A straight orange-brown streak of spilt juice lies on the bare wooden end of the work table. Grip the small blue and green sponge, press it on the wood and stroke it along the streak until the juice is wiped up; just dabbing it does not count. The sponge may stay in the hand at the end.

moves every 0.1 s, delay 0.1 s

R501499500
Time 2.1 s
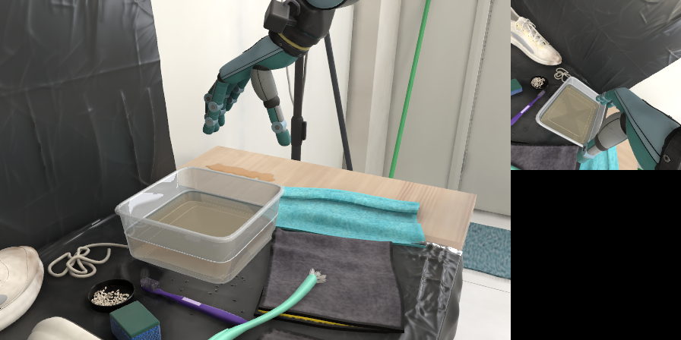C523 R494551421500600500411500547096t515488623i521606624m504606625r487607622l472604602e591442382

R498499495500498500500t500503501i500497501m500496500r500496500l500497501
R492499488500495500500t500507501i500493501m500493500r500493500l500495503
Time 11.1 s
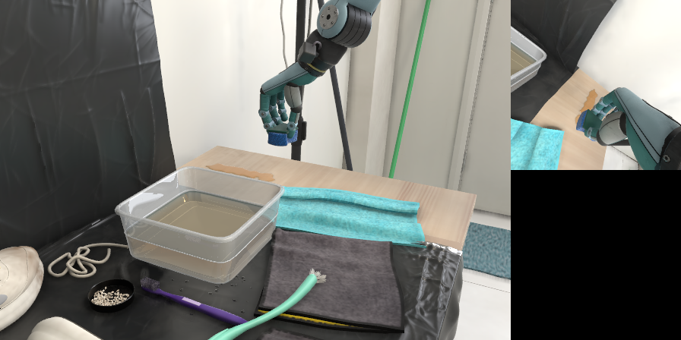C523 R509572489500600500411500545019t516526626i521560626m504560626r487555622l472555609e584439470

hold
R501500499
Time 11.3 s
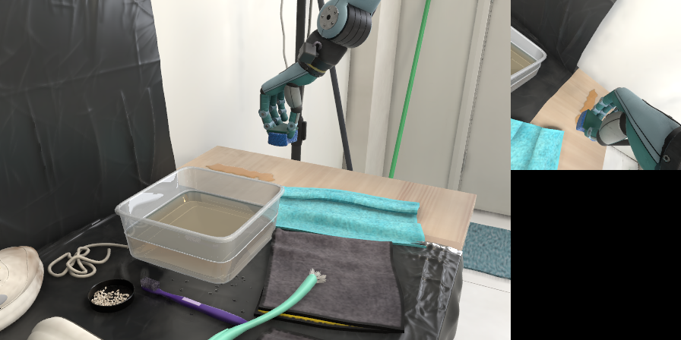C523 R510572489500600500411500545019t516526626i521560626m504560626r487555622l472555609e584439470

R500506501
R500515503
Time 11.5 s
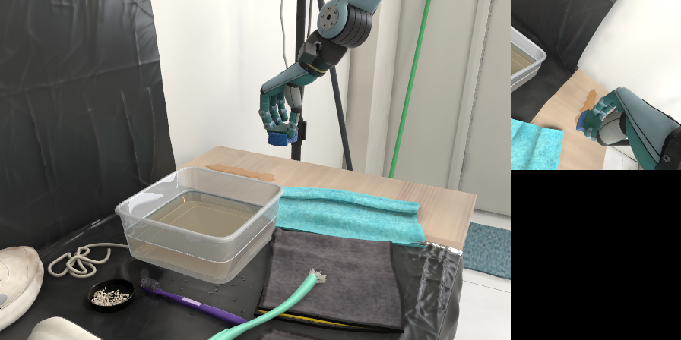C523 R510572489500600500411500545019t516526626i521560626m504560626r487555622l472555609e584439470

R499526506500501500500
R498534507
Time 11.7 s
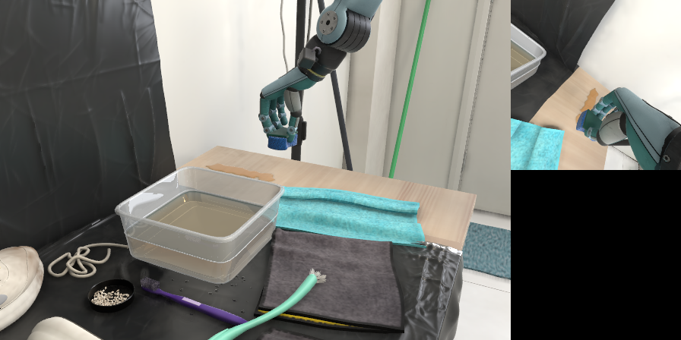C523 R509575490500600500411500545019t516526626i521560626m504560626r487555622l472555609e583440472

R498540507501501500500
R499541506
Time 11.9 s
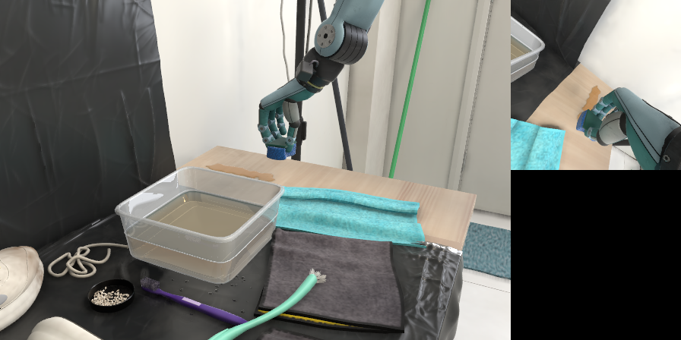C523 R509582491500600500411500546019t516526626i521560626m504560626r487555622l472555609e580444476

R500537503
R499530502
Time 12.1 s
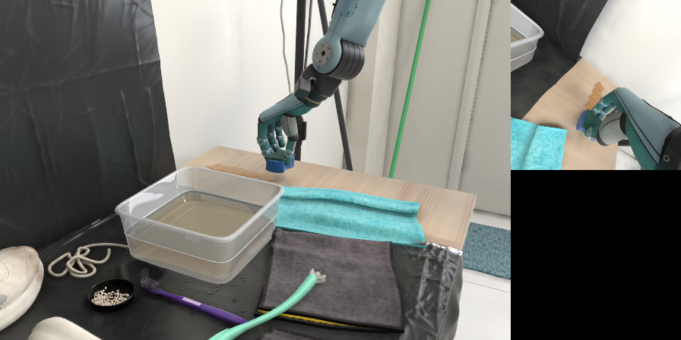C523 R509589492501600500411500546019t516526626i521560626m504560626r487555622l472555609e576450480

R492519505
R483509509
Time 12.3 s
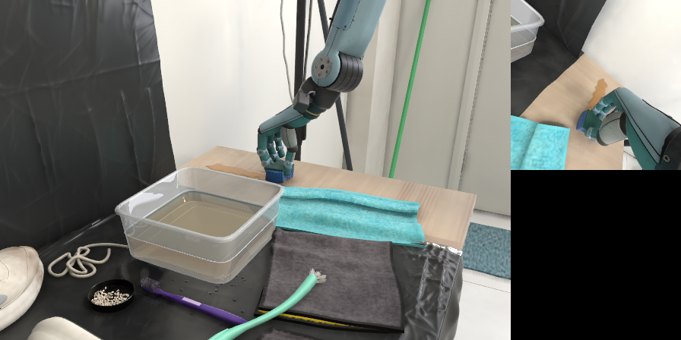C523 R508594493500600501411500546019t516526626i521560626m504560626r487555622l472555609e573454484

R476502512
R472500514i500498500
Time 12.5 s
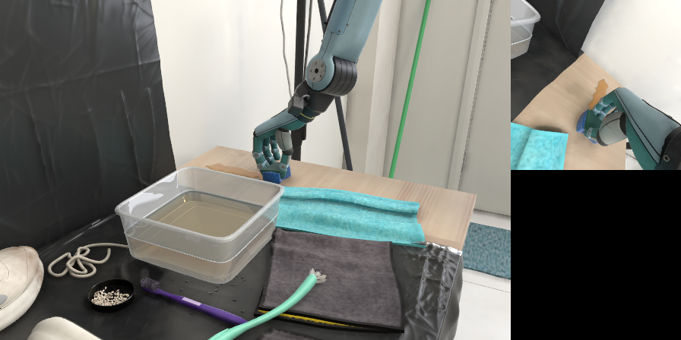C523 R505595494500600500411500546019t516525626i521559625m504559626r487555622l472555609e571457485

R471500515r501498500
R470500515
